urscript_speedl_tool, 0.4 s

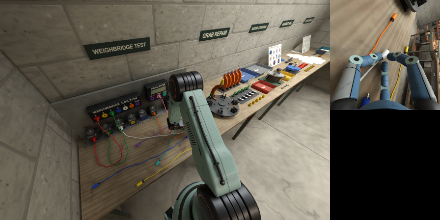R 246 694 519, 78 58 25, 54 -39 -75, 15, tips 0 -16 145, 12 7 144, -13 7 144. Base. Camera 1567, 0 69 72, 100 0 0

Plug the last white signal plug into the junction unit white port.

speedl(in_tool([-0.018, -0.012, 0.010, 0.00, 0.00, 0.00]), a=5)
rq_move(218)
set_thumb([0.000, -0.029, 0.016])
set_index([0.039, 0.022, 0.023])
set_middle([-0.036, 0.022, 0.023])
set_base([0.000, 0.000, 0.000])
